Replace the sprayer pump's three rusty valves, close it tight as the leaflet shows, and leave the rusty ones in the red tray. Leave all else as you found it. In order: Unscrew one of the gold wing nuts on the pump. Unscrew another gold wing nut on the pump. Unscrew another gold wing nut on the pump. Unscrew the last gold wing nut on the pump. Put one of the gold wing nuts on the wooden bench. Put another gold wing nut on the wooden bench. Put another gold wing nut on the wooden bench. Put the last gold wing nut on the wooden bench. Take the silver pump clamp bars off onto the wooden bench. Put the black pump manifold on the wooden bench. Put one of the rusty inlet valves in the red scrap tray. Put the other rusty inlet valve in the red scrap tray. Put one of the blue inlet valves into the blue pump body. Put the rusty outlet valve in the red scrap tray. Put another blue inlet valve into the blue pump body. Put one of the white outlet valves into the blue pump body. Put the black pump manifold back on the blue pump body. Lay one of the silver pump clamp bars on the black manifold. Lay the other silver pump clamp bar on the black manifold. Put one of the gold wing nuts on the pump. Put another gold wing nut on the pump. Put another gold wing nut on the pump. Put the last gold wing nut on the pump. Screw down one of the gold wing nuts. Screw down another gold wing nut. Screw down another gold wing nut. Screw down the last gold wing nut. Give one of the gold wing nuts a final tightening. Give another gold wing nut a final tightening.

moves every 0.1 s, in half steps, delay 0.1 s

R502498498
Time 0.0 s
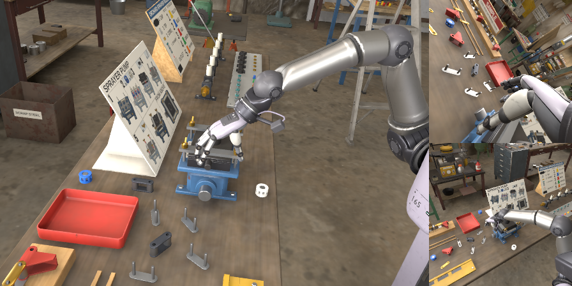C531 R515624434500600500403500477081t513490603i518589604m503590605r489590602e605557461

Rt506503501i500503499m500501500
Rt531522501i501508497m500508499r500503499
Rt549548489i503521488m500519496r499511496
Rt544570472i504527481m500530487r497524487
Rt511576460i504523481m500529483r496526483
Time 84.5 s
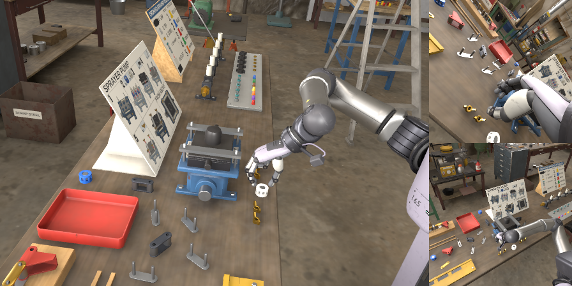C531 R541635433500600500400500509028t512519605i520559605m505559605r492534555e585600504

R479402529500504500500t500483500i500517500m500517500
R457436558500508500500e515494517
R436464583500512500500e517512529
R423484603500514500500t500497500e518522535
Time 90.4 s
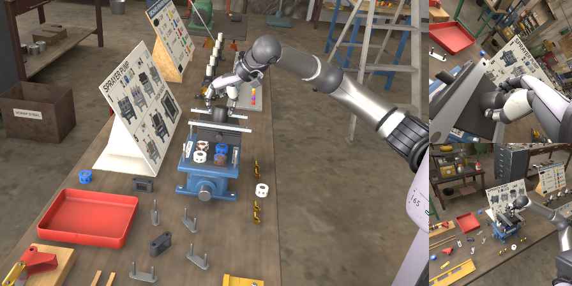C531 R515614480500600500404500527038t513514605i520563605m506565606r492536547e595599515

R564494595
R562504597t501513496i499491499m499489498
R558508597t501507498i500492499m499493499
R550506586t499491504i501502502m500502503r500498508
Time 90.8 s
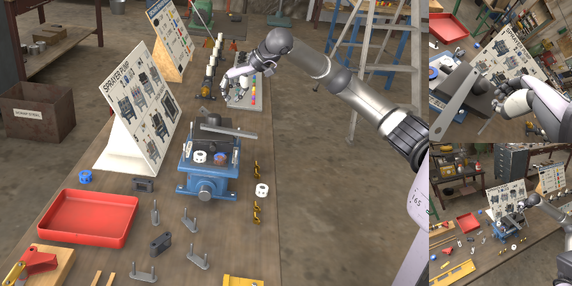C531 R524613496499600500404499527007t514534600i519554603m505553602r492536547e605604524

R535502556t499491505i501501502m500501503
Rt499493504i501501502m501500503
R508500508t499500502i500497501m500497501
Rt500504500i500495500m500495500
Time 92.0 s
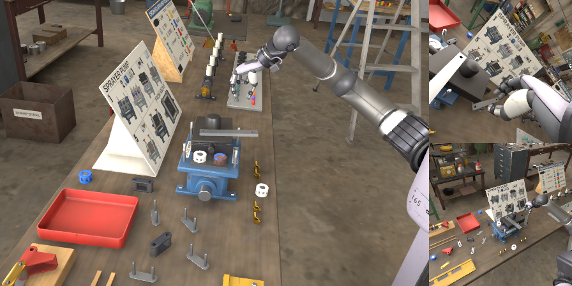C531 R530614505501600500407501536026t513520605i520558605m505559605r492534555e610607527

R488500459500552496500m500501500
R488500461500552496500
R488498461500552496500
R488498459500552496500
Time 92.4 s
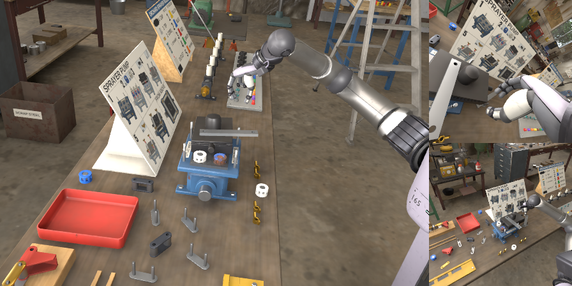C531 R528614499503600499420503560031t513517604i520561605m505561605r492534555e603602522

R488498459500552496500e458462454
R488498459500552496500e462454450
R488498459500552496500e466448446
R488498459500552498500e471446443
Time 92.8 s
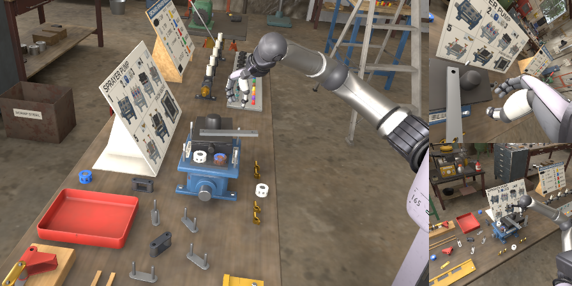C531 R526614493505600497440505580031t513517604i520561605m505561605r492534555e597596515

R488498461500554498500e473446439
R488498461500554498500e473448433
R490496461500554496500e473450429
R490498461500552496500e473456425
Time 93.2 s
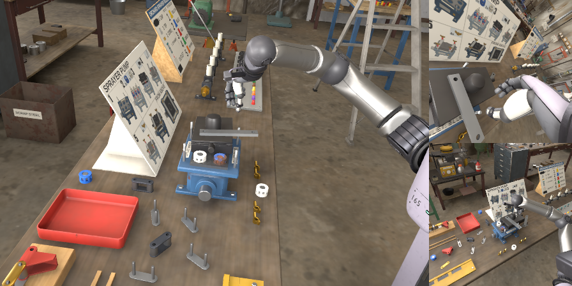C531 R524614487506600496465506594031t513517604i520561605m505561605r492534555e592588506

R490502463500552496500e475462425
R491512470500542498500e481472437
R495524478500530498500e490480455
R499526486e495490476
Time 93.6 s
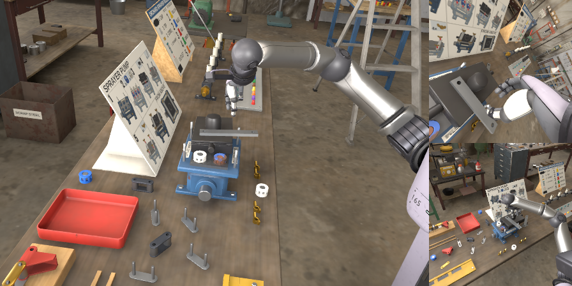C531 R522615481507600494492507599031t513517604i520561605m505561605r492534555e588582494

hold
R502508496
hold
hold
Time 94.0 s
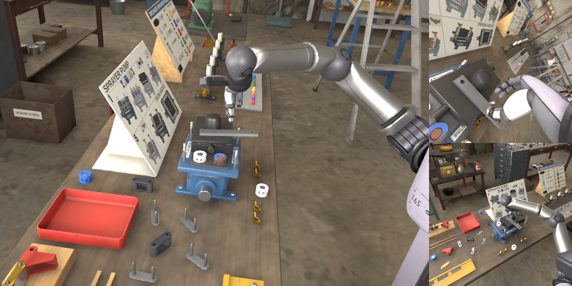C531 R521618480507600493499507600031t513517604i520561605m505561605r492534555e587580491

hold
R502514498498500502500e504498504
R502530498498500504500e506496506
R502538498e506496506
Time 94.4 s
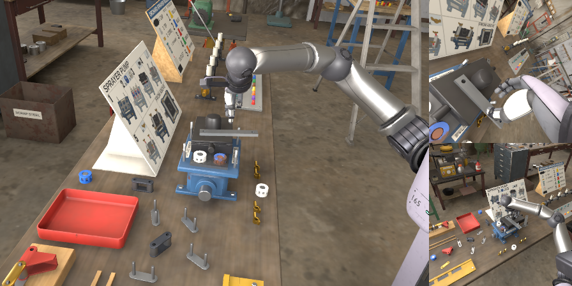C531 R521620480506600493499507600031t513517604i520561605m505561605r492534555e587580491

R502538498e504496502
R502534498e502496500
R502532496e500498498
R502530498e500498498
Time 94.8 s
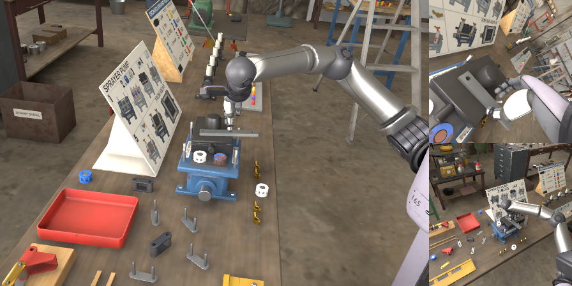C531 R521626480505600492499508600031t513517604i520561605m505561605r492534555e588580492

R502530498t500505500i500497500m500495500e500498498
R502522498i500496500
Rt500505500i500496500m500495500
R502506498t500504500i500496500m500497500
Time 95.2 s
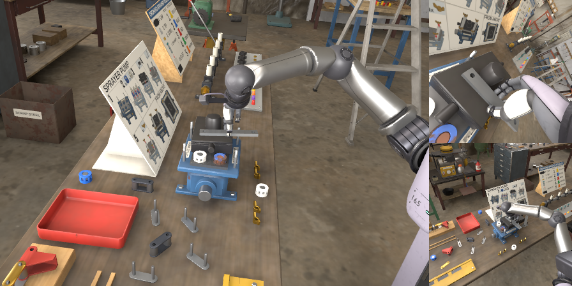C531 R521630480505600492499508600024t513521604i520558605m505557605r492534555e588579492

Rt500502500i500496500m500500499
Rt500499500i500496500m500501500
Rt500502500i499500500m500499500
R500502498t501509498i500498499m500496499
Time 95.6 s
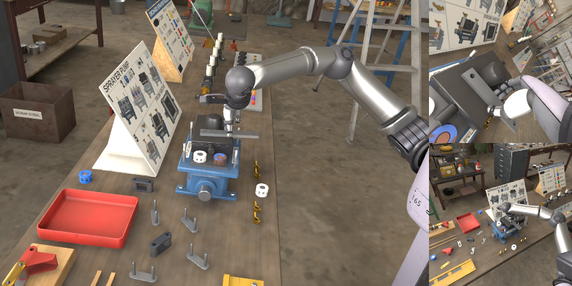C531 R521630480505600492499508600023t513521605i520555605m505557605r492534555e588579492

Rt501516496i499495499m500492498r500500498
Rt502519494i499493498m500491497
Ri499492498r500500497
Ri499491498m499491497
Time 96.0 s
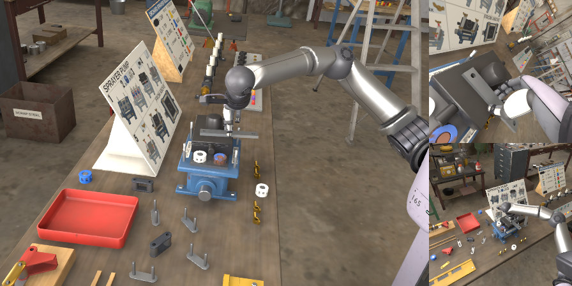C531 R521630480505600492499508600019t513524604i519555605m506555605r492534553e588579491

Rr500500498
Rr500500498
hold
R500500498r500500498
R500492498
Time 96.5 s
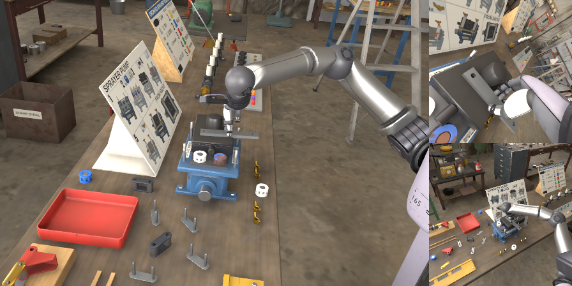C531 R521630480505600492499508600019t513524604i519555605m505555605r492534550e588579491

R500482498r500500498
R502462498
R502444498e511472480
R504430504t502515495m500492497r500501499e517460473
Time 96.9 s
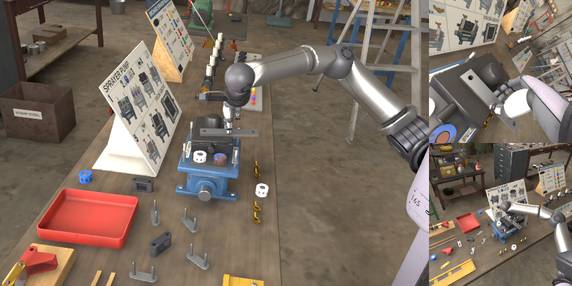C531 R521628480505600492499508600014t513527604i519553605m505553605r492534548e588579491

R507424514e521460477
R514438543502502502500
R523460571
R530480595502504502500r500501499
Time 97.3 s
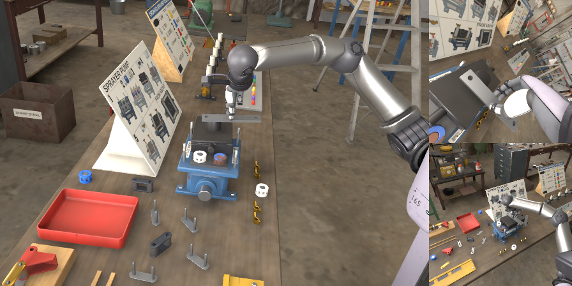C531 R522618483505600493499507600013t513527604i519552605m505552605r492535548e591573488

R533490608504504502500
R533494612e541508570
R533496612504504502500
R533498614
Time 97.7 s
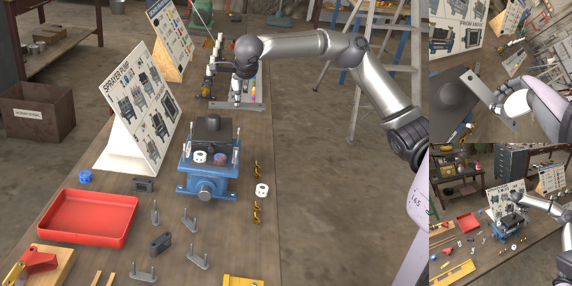C531 R526616500504600494501506600013t513526604i519552605m505552605r492536547e598572497

R533498614504504502500
R535498614
R535496614504504502500e540524554
R535498614504504502500e538528552
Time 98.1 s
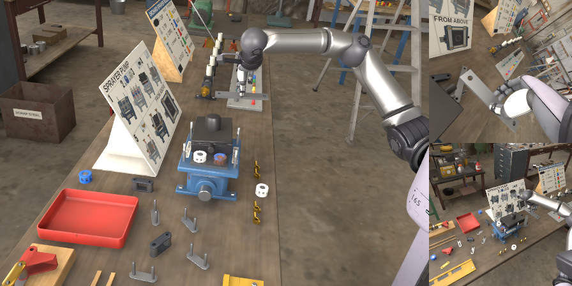C531 R531616518502600495503505600013t513526604i519552605m505552605r492536547e604575507

R533498614504504502500e534528548
R533498614504504500500e532526542
R533496612504504502500e528526537
R533496612504504502500
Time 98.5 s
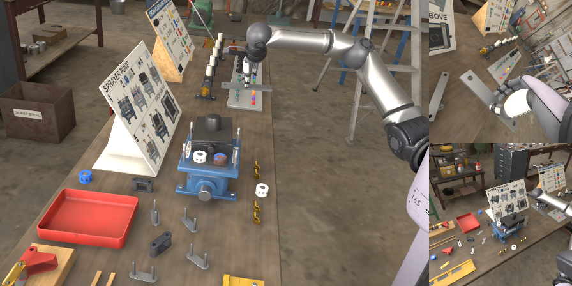C531 R536616536501600496505503600013t513526604i519552605m505552605r492536547e610579515

R533498612504504502500
R533500610504504502500e516544535
R531506606504504502500e512558539
R528518593504504502500e508566538
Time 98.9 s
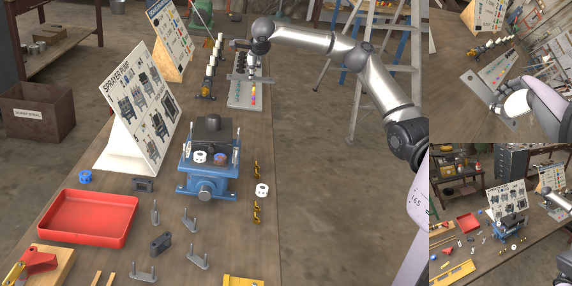C531 R541616554500600498507502600013t513526604i519552605m505552605r492536547e614583520

R524532579e506566534
R519546561504502500500t503516494m500493497e507568530
R514560545e507572528
R511576529e509578526
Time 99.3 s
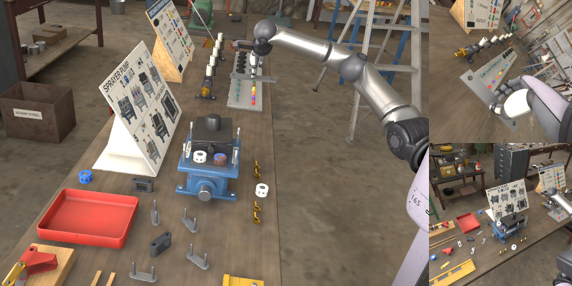C531 R544622567499600499508501600013t513526604i519552605m505552605r492536547e615593526

R505588514e505586524
R504596504e505588520
R504600500
R504602500
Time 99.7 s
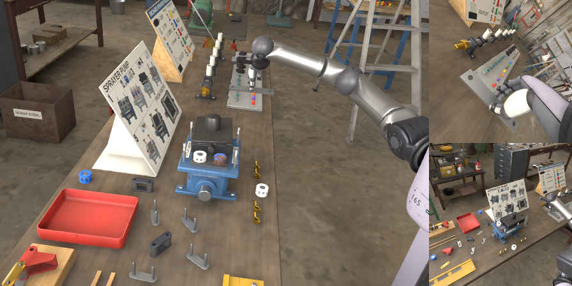C531 R545636569500600500508500600013t513527604i519552605m506552605r492536547e616606530

R504604500
R502604498
R502600498
R502578496
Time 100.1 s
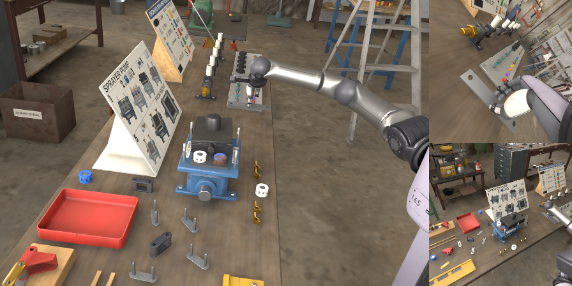C531 R545652570500600500509500600013t513527604i519552605m506552605r492536547e618616531

R502550496
hold
hold
hold
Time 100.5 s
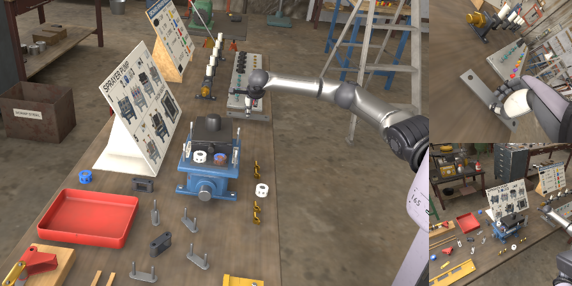C531 R545661570500600500508500600013t513527604i519552605m506552605r492536547e619618531

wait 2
R502502498
R502508498
R502514498
R500516498
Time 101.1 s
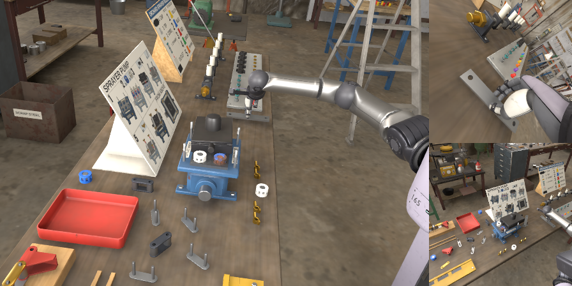C531 R545662570500600500508500600013t513527604i519552605m506552605r492536547e619619531

R500516498
R500516498t502513496i500496499m499495499
R502514498t501504499i500499500m500498500
Rt500499500i500501500m500501500
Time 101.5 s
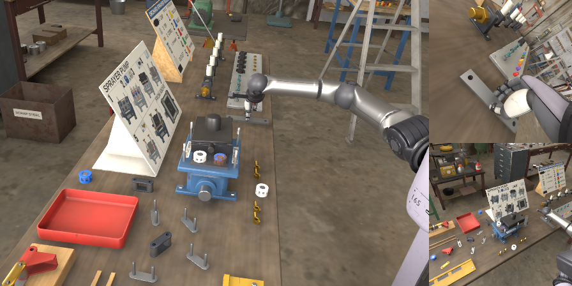C531 R545665570500600500508500600013t513526604i519552605m506552605r492536547e619619531

R502506498t500497500i500502500m500502499
Rt500496500i500503499m500503499
Rt500494501i500504500m500504500
Rt499489501i500506500m500506500r500499504
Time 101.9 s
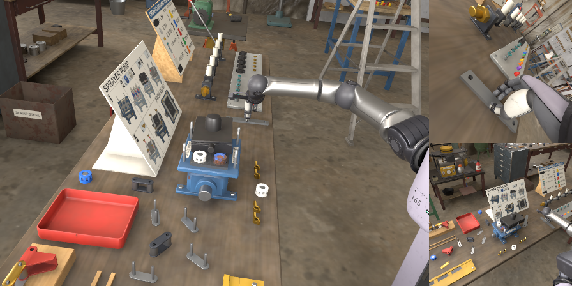C531 R545666570499600500508500600016t513527603i520555605m505555605r492536547e619618531

Rt499487501
Rt499486501i500503500m500503500r500500505
Rt500494500r500499505
Rt500501500i500501500
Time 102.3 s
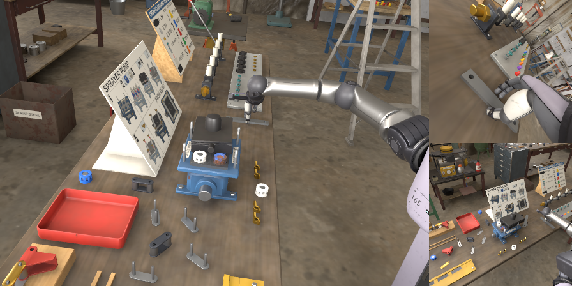C531 R545666570500600500508500600033t512515604i520561605m506561605r492535551e619619531

Rr500499503
Rm500501500
R500490498t500502500
R502474498
R500446498
